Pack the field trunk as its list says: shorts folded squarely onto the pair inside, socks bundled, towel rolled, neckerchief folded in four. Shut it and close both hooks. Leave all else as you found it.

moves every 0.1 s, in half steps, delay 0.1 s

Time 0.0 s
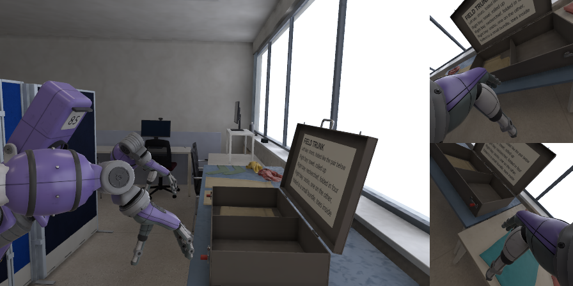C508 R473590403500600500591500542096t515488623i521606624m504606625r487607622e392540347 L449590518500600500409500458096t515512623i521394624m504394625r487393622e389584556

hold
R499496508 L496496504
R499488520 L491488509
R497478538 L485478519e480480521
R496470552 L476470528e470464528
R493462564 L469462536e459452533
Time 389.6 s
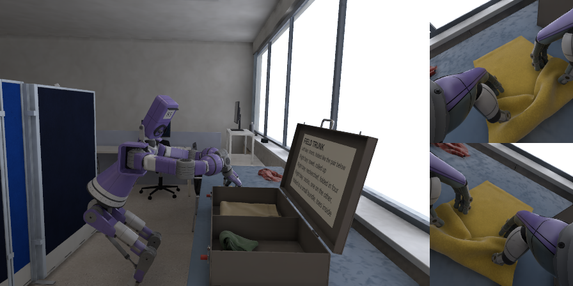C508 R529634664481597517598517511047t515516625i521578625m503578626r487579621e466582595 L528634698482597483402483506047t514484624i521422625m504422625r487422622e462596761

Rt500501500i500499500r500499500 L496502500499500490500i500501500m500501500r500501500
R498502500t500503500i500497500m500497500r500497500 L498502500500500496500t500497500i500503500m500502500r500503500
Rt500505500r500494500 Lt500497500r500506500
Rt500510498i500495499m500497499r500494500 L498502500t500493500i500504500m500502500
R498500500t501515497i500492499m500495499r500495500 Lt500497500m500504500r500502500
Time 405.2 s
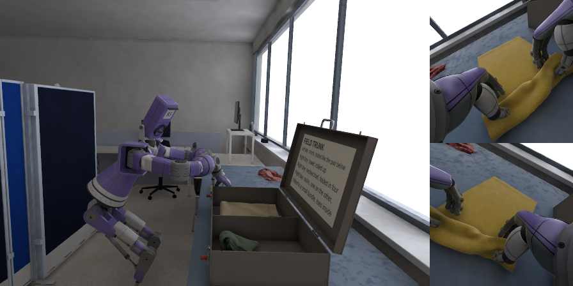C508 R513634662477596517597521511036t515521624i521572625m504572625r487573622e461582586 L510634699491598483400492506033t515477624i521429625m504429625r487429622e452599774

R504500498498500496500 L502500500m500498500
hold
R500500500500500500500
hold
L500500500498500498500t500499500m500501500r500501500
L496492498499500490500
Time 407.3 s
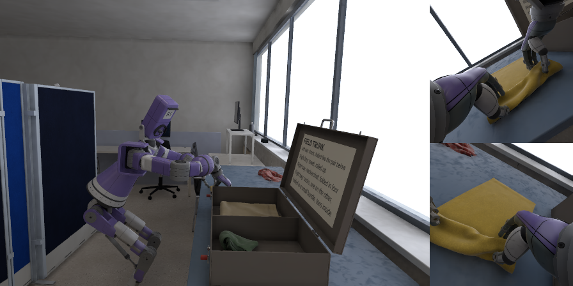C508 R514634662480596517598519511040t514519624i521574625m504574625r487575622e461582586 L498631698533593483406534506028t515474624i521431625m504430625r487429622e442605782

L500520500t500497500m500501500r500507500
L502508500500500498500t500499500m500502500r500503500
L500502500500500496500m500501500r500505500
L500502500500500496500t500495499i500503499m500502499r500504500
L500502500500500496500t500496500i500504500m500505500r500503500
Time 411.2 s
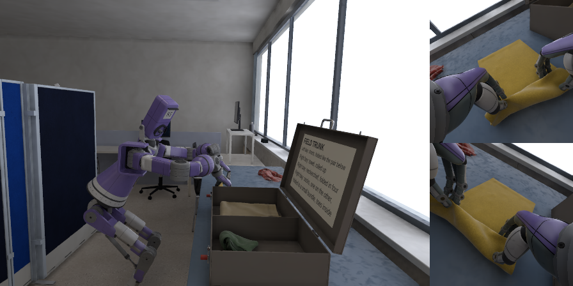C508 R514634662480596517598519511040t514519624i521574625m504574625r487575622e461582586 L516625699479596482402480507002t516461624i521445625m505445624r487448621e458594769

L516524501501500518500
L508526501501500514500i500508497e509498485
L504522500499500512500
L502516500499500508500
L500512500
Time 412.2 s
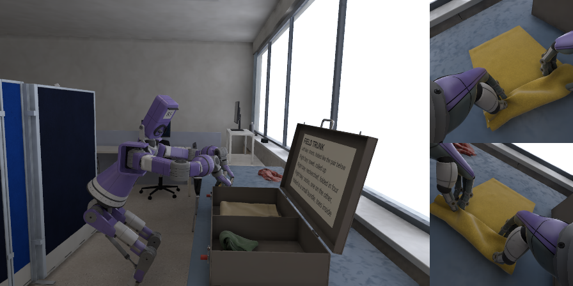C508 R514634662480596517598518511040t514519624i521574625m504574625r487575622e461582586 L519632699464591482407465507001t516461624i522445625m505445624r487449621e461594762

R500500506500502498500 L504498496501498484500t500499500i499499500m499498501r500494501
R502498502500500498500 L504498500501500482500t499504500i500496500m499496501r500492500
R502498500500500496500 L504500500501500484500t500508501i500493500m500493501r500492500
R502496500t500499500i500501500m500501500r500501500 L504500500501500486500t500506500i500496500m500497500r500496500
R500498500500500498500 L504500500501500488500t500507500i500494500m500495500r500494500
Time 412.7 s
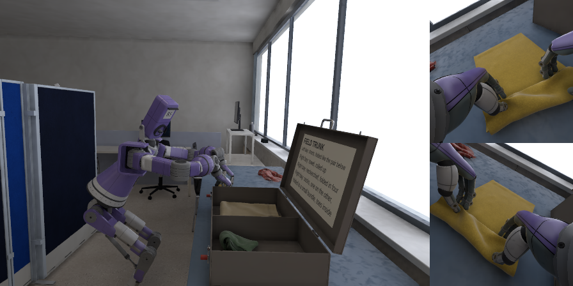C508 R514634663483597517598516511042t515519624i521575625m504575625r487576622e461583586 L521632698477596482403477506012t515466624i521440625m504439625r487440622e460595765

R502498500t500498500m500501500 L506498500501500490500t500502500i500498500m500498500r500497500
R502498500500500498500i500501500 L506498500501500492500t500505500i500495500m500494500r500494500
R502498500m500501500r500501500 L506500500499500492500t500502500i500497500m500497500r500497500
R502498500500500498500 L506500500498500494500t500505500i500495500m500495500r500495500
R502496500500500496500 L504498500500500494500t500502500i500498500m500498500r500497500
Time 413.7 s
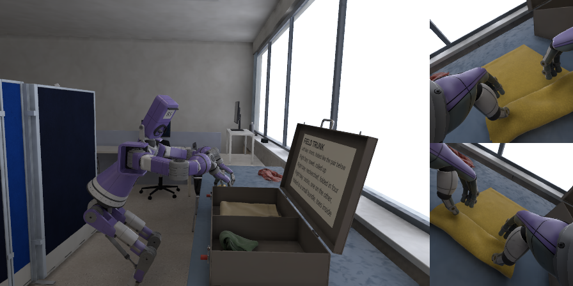C508 R515629663494598517599504510045t515517624i521577625m504577625r487577622e459581584 L522628698496598483400497506033t515477624i521429625m504429625r487429622e457596769

R492482501501500484500t500502500i500499500m500498500r500498500 L492482499499500486500i500499500m500499500r500499500
R488488499499500484500t500504500m500499500 L484490499501500484500m500499500
R482494499499500482500t500502500m500498500 L474496498501500482500t501500500i500499500e482504523
R480498501501500482500t500502500r500498500 L468500500499500482500i500501500m500501500e480504525
R478498500501500482500t500506500i500497500m500498500r500497500 L468498500499500482500t500499500r500501500
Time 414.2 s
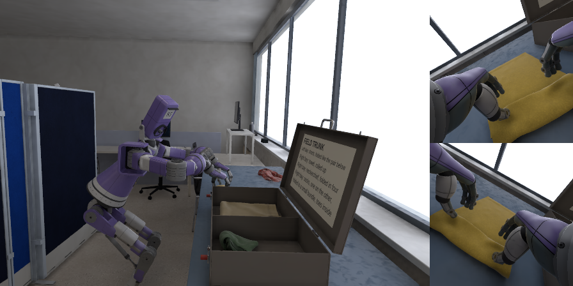C508 R512626663510598518599488511041t515519624i521576625m504575625r487576622e457581581 L519625698512598483401513506037t515479624i521427625m504427625r487427622e454597773

R478500498501500480500t500502500m500497500 L468502500501500480500t500496500i500502500
R478500498501500480500t500503500m500499500r500497500 L470502500501500480500t500499500m500501500
R480500499500500478500t500499500m500498500 L470502498501500480500t500498500i500501500
R480500501500500478500t500501500m500499500 L472502498501500482500t500501500
R486500501501500486500t500507499i500497500m500498500 L480500499501500488500
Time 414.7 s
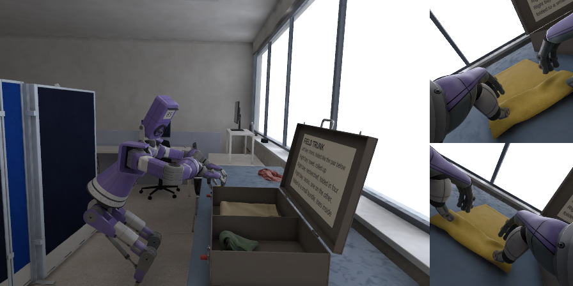C508 R507625663528594518595469511035t515523624i521573625m504573625r487572622e454585578 L511625698529594484405531506033t515477624i521429625m504429625r487428622e449600778

Rt500499500i500501500m499500500
Rt500504500i500498500m500498500
Rt500496501i500500501m500499500
R500502500e500492498 L500502500t500501500i500499500m500499500
R500508500498500504500 L492510499498502502500
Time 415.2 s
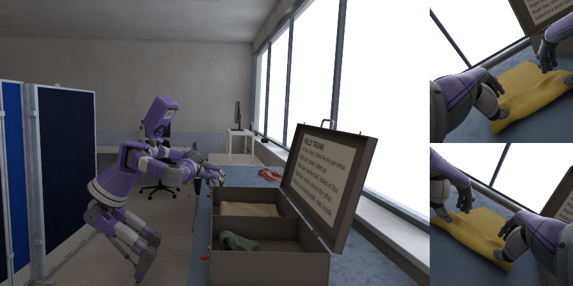C508 R506625663532593519593466510031t515525624i521572626m504571625r487571622e453587577 L509625698533593484406534506033t515477624i521429625m504429625r487428622e447601779

R498516500498498506500t500498500m500501500r500501500 L484518501r500499500
R494522500 L480522501
R492522499500500498500 L480522499i500499500r501500500
R494524500 L486522499t500496500i500502500m500501500r500501500
R498526500500500496500t500501500i500499499m500499500r500499500 L494524500500500498500t500499500i500501500
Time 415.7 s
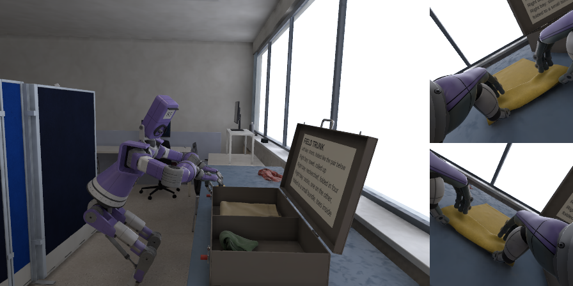C508 R505630663531593518594467511035t515522624i521572626m504572625r487572622e453587577 L505630698532593483406533506035t515478624i521428625m504428625r488428622e445604780

R500526500500500496500 L498526500500500496500t500497500
R500524500500500496500t500503500i500497500m500498500r500497500 L498526500500500496500t500499500i500501500m500502500r500502500
R500516500500500496500t500503500i500498500m500499500r500494500 L500516500500500496500m500501500r500503500
R500508500500500496500t500508499i500495500m500499500r500494500 L500506500500500494500t500495499i500503500m500502500r500505500
R500502500500500494500t500503500i500497500m500496500r500498500 L500502500500500494500t500497500i500504500m500504500
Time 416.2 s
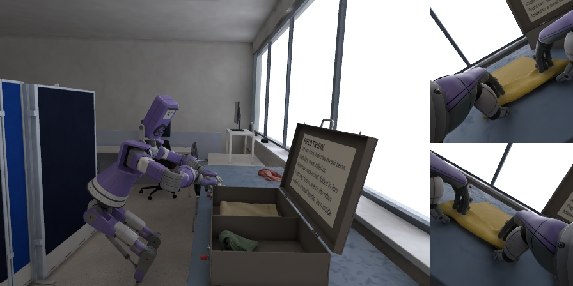C508 R505635663534592518593464511030t515525624i521569625m504570625r487568622e452592577 L505635698535592483407536506030t515475624i521430625m504430625r487430622e443607780

R500500500500500494500t500503500i500498500m500499500r500497500 L500502500500500494500t500499500i499500500m500501500r500504500e498498502
R500500500500500494500t500499500i500499500m500499500r500498500 L500502500500500494500t500496500i500502500m500502500r500503500
R500502500500500494500t500504500i500495500m500495500r500496500 L500500500500500494500t500498500i500504500m500504500r500504500
R500502500501500492500m500495500 L500502500501500492500t500497500i500504500m500505500
R500502500501500490500i500495500m500495500r500496500 L500502500501500490500t500498500i500504500m500505500r500504500
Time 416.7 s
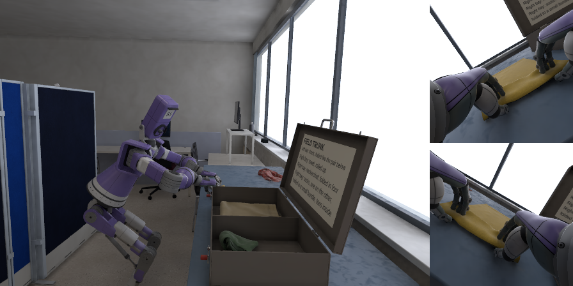C508 R505636663539590518590459511020t515529624i521564625m504566625r487563622e451594577 L505635698540590483409542507021t515470624i521434625m504434625r487436622e442608780

R500502498501500488500t500504500i500497500m500495500 L500502500499500490500t500497500i500504500m500505500
R500502500501500488500t500502500m500499500r500495500e498508500 L500502500499500490500i500504500
Rt500507498i500495498m500498499r500495500 L500502500501500492500t500497501i500504500
Rt501512497i499492498m500497499r500495500 Lt500499500i500501500r500504500
Lt500494499i500504499m500503499r500505500
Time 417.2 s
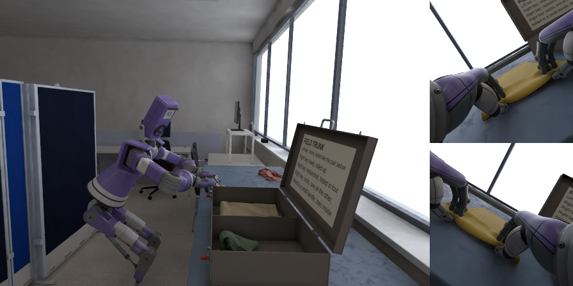C508 R505636663546587519587451511012t515534624i521560625m504561625r487557622e451596577 L505636698548586483413549507013t515468625i521439625m504439626r487440622e440610781

Lt501489496i500506498m500505498r500506500
Rt501508497i500493497m500497499r500498500 Li500507498m500505498
Rt501509497i500492497 Lt500491497
Ri500492498
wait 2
Rr500498499 Lm500503499
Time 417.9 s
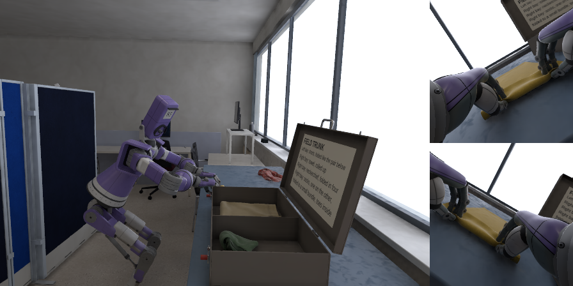C508 R505636663546587519587451511005t514537623i521557625m504559625r487555622e451596577 L505636698548586483413549507004t517461623i521444624m504442625r487446622e440610781

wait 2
R504498498500500504500 L504498502500500504500
R508492499499500508500m500497500 L506492500499500510500
R510486499499502512500 L510484501499500514500r500501500
R512482501499502518500 L514480501501500518500
R516476501498500522500t502509498i499494498m500498499r501498500 L518476501501498520500
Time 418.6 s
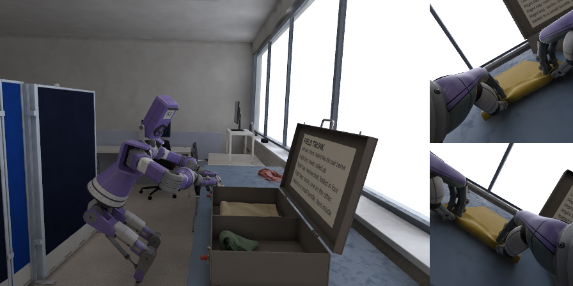C508 R506634663540590518590457511004t514538623i521556625m504558625r487554622e451594577 L507634698541590483410543507003t517462623i521444624m504443624r487446622e442608780

R520472499498500522500 L518474501500498524500
R520474499498500524500m500498499 L520474499498500524500
R520476501498500524500t501510497i500493498m500497499e515460511 L522476502498500524500e527462488
R522480500498500524500r500499500 L522480500500500524500
R522482500498500524500 L522482500500500524500
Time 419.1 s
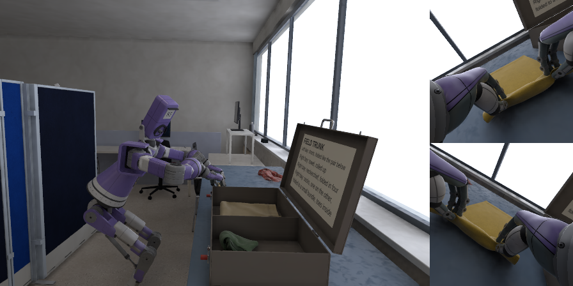C508 R511628663521596517597477511003t515538624i521556625m504557625r488552622e455585579 L511628698521596483403522506003t517462623i521444624m504443624r487447622e448600778

R522484500500500524500m501497499r500498500 L524484500498500524500
R524486500500500524500i499493498 L526486500498500524500
R524488498498500524500 L528488500500500524500
R526490500498500524500m500497499 L528490500500500524500
R526496498500500524500t501511497 L528496500500500524500t500494498
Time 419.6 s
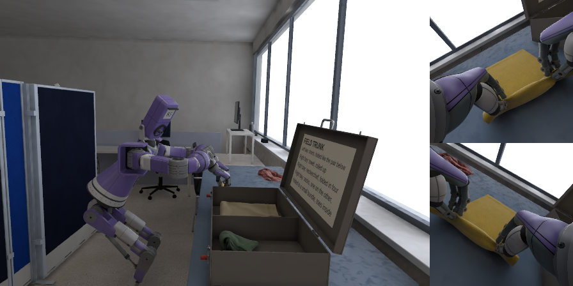C508 R516624663498599516599500511003t515538624i521555626m504556625r488551622e459579583 L517624698499599483400500506003t516462623i521444624m504444624r487447622e455595772

R526498498500500524500m500497499 L530498500498500524500
R528502498498500524500 L530502500498500524500
R528506500498500522500t501512496i500493497m500496499r500499500 L528506500500500524500m501502500
R526508500498500522500i500492497 L528508500500500522500
R524510500498500524500e519494537 L528508500500500522500i500503499
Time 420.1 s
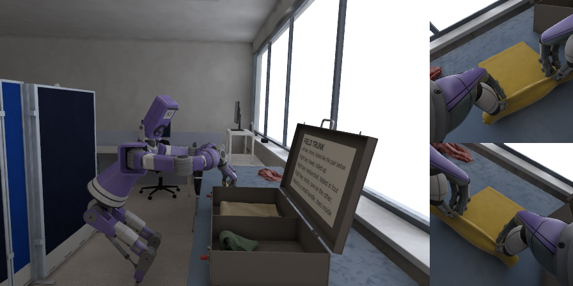C508 R522625663477596516597522511002t515538624i521554625m504556625r488550622e464577591 L524625698477596482403477506002t517462623i521444624m504444624r487447622e461591764

R522512500498500524500 L524512500498500522500
R520516499501500520500r500499499 L520516499499500520500
R516520499501500518500 L518520501501500518500
R514520499499500516500 L514520501501500516500
R508516499497500512500 L508516501499500512500
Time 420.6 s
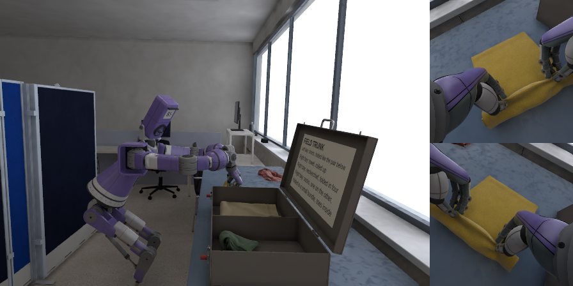C508 R527628663458589516591541511002t515538624i522554625m504556625r488549621e469578600 L529628697459589482409459506002t517462623i521444624m505444625r487447622e467590753

R504510498499500508500 L506510500499500508500
R502504500
hold
hold
hold
R504500498500502494500 L504500500500498498500
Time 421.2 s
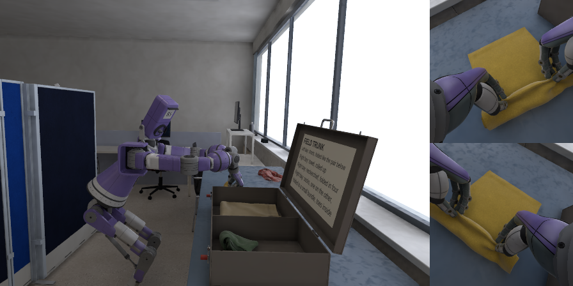C508 R528630663453587516588545511002t515538625i522554625m504555625r488549621e470579604 L530630697454587481411455507002t517462623i521444624m505444625r487447622e468589749

R506500498501502488500t501509497i499495498m500498499r500502500 L508500501500498494500
R506502498499500486500t500502499i499501500m500501500r500507500 L508498499501500488500t499496499i499502500m500501500r500499500
R506500500499500484500t500499500i499503500m500502500r500508500 L508498501501500484500t499502501i500497501m500497500r500494500
R508500501501500486500t500494500i500507500m500506500r500509500 L508498501501500484500t498506501i500495501m499495500r500492500
R508498499501500488500t499497500i500503500m500502500r500504500 L508500501501500484500t498506501i500494501m499495500r500493500
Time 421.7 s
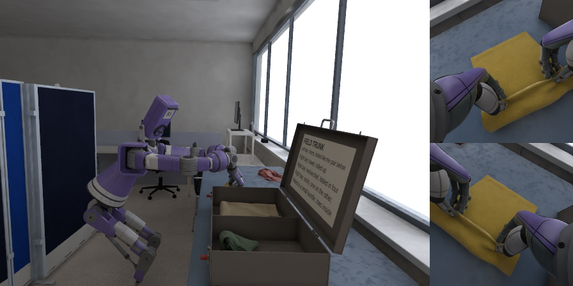C508 R529630663462591516593536510005t516537625i521556626m504557626r488555621e469579601 L532630697461590482408462506003t516462623i521444625m504443625r487445622e467590751

R508500501501500488500t499493500i500507500m500506500r500506500 L508500501501500488500t499508501i500495500m500495500r500494500
R508500501501500490500t499498500i500502500m500501500r500503500 L508500501499500488500t500504500i500497500
R508500501501500492500t500495500i500505500m500505500r500506500 L506498498499500490500t500504500i500496500m500496500r500496500e499494510
R510498501501500492500t500499500i500501500m500501500r500502500 L508500501501500490500t500502500
R508496501501500482500t500496500i500504500m500505500r500505500 L508496501501500482500t500503500i500496500m500496500r500496500
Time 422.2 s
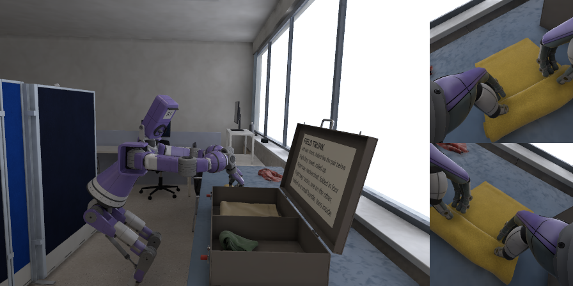C508 R532630663472594516596527511017t515530625i521563626m504563626r488563621e468580599 L534630697472594482404473506019t515471624i521436625m504436625r487436622e466591754

R506494500502500474500t500499500i500501500m500502500r500502500e488494473 L506496500500500474500t500503500
R504494500500500472500t500495500i500505500m500505500r500505500 L504492500500500472500t500504500i500496500m500496500r500496500
R506494500500500474500t500499500i500501500m500501500r500501500 L506492500500500474500
R506496500502500476500t500494500i500505500m500505500r500505500 L508494501500500476500t500504500i500496500m500496500r500496500
R506494500502500478500i500504500 L506494498502500478500
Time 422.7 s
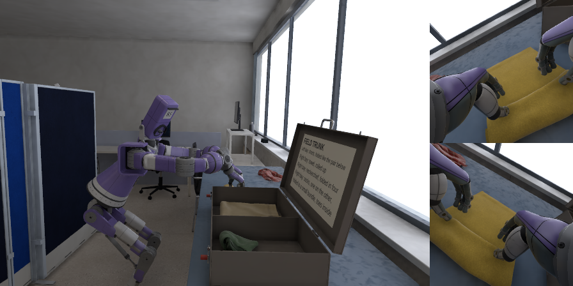C508 R535629663492598517599506511027t515526625i521568626m504568626r488569621e465579594 L537628698492598482400493506029t515475624i521431625m504431625r487431622e463593760

R500488500501500484500 L500488500501500484500
R494482500501500488500 L494484500501500488500
R492478499501500490500 L492480501501500490500
R492480499501500492500 L492480499501500492500
R492480499501500492500 L492480499499500492500
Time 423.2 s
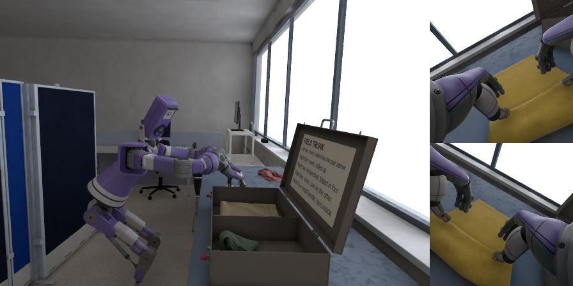C508 R535625663506598518599492510035t514522625i521572626m504572626r488572621e463579590 L537625698507598483400508506034t515478624i521428625m504428625r487428622e461593764

R492482499501500492500 L492482499499500492500t500501500
R484488499499500488500 L484490501501500488500
R474496500499500486500 L474496500501500486500
R468504500501500486500e485504479 L468502498501500484500
R468504498501500484500m500501500r500501500 L468502500501500484500i500499500m500499500r500499500
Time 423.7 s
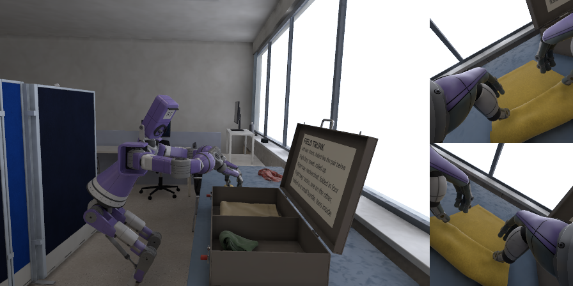C508 R531622663516597517598482511035t514522625i521572626m504572626r488572621e461579586 L533621697517597483402518506035t515478624i521428625m504428625r487428622e458594768

R468502498501500484500 L468504498501500484500
R468502500501500484500t501499500i500501500 L470502500499500486500t500501500
R470502500501500486500 L468504500499500486500e480508523
R472504500499500486500 L470502498501500486500
R482502499 L480502499501500492500
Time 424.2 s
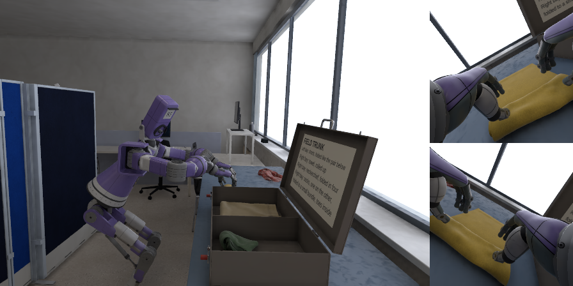C508 R524622662530594518594468510037t515521625i521573626m504573626r487573621e457582581 L526622697531594483405532505037t515479624i521427625m504427625r487427622e453598774

hold
hold
hold
R498508502502498504500t500498500i500502500m500502500r500502500 L498506496500502504500t501501500i500499500m500498500r500498500
R494516504501498508500 L496514494501502510500t501503500i500497500m500497500r500497500
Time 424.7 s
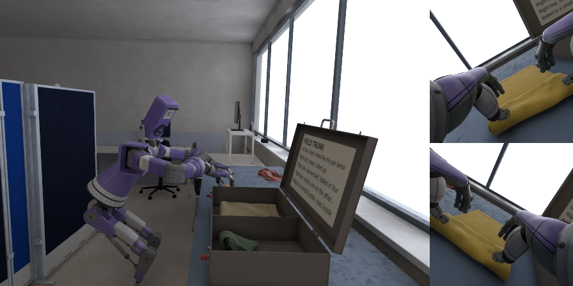C508 R522622662534593518593464510037t515521625i521573626m504573626r487573621e456583580 L523622697534593484407535505037t514479624i521427625m504427625r487427622e452598775

R492520501501498510500t500497500i500503500m500503500r500503500 L494520496501502510500
R492518501499500508500i500501500 L492518499499500508500t500503500i500497500m500498500r500497500
R492516499500500506500t500497500i500502500m500503500r500503500 L492518501500500506500t500503500i500498500m500498500
R492518501500500504500e500500500 L492518499
R496520500500500500500 L494522500500500498500
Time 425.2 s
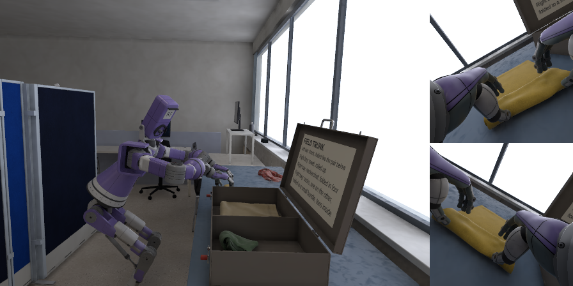C508 R519627663527595518595471511043t515518625i521576626m504576626r487577621e456585580 L521626697527595483404529507044t515483624i521424625m504424625r487423622e452599774

R498520500500500494500 L496522500501500492500
R498522500501500490500 L498522500501500490500
R498520500501500488500 L498520500501500490500
R498520500501500490500 L498518500499500490500
R496518500501500490500t500503500i500498500m500497500r500497500 L496520500499500490500t500497500i500502500m500502500r500502500
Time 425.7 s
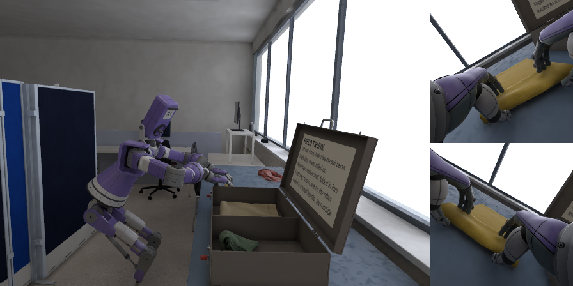C508 R519632663532593519593466511046t515516625i521577626m504578626r487578621e455588579 L520632696533593484406534507046t515484624i521423625m504423625r487423622e450603775

R498512500501500492500t500506499i500497499m500498499 L498514500501500492500t500496500m500501500r500506500
R498506500500500494500t500503500i500497500m500497500r500498500 L500506500500500494500t500492500i500504500m500502500
R500502500500500494500t500502500m500499500r500494500 L500500500500500494500t500497500m500504500r500503500
R500502500498500494500t500505500i500497500m500498500r500494500 L498502500500500494500t500498500m500501500r500503500
R500502500498500494500t500504500i500496500m500495500r500496500 L498502500500500494500i500502500m500501500r500502500
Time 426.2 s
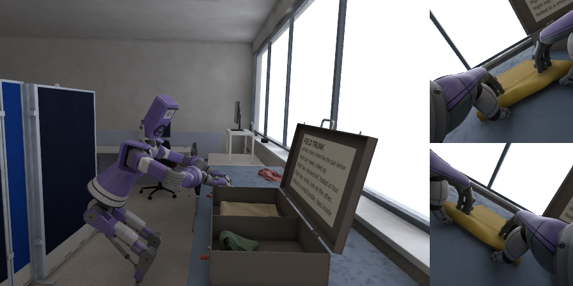C508 R518634663538590519591459511039t515520624i521574625m504575625r487575621e454592579 L520634696539591484409541507037t515478624i521427625m504425625r487428622e448607775

R498502500500500494500i500497500m500498500r500496500 L500502500500500494500t500497500i500505500m500504500r500504500
R498502500500500494500t500506499i500495499m500497499r500496500 L500502500501500492500
R498500500501500492500t500503500i500496500m500496500r500496500 L498502500501500492500t500497500i500505500m500505500r500504500
R498502500501500490500t500503500i500495500m500495500 L498502500501500492500t500497500i500504500m500505500e496502504
R498502500501500490500t500502500r500497500 L498502500501500490500t500497500i500505500r500504500e496504504
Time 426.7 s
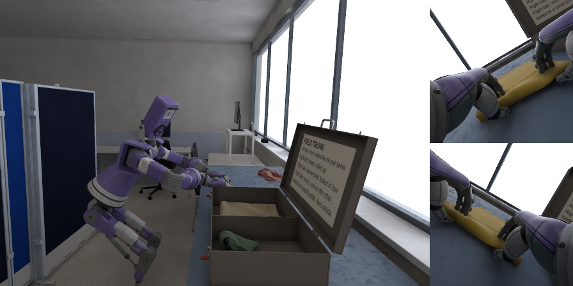C508 R518635663544588519588454511027t515527624i521568625m504570625r487567621e453594579 L520635696545588484412546507029t515476624i521432625m504430625r487432622e446609776

R500502500501500488500t500503500i500496500m500495500r500497500e498506500 L500502500499500488500t500497500m500505500
R500504500501500488500t500501500i500499500m500499500r500495500 L498504500499500488500t500497500m500504500
R500502500501500492500t500505499i500497499m500498499r500496500 L498502500501500492500t499497500
Rt500510498i500494499m500497499r500496500 Lt500499500i500502500m500501500r500504500
Rt501510497i500494498 Lt500495499i500505499m500501500r500506500
